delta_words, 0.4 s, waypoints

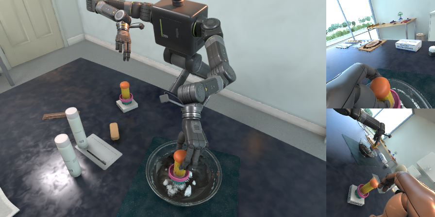R -194 563 1062, -11 91 -40, 25 -37 -90, 62, tips 15 8 124, 24 85 125, 6 86 125, -10 40 66, -21 39 60. L 61 586 422, -31 89 -34, -37 21 90, 31, tips 15 -21 124, 24 -67 125, 7 -67 125, -10 -43 56, -22 -41 51. Base. Camera 765, 0 65 76, 100 -1 0

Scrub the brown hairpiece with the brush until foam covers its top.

R right 1 up 1 away 1 tipaway 0 open 1t500500500i500500500m500500500r500500500l501500500 L right 16 down 5 away 36 tipaway 0 close 15t504468490i498514495m498515494r500500500l501501501 B500500500
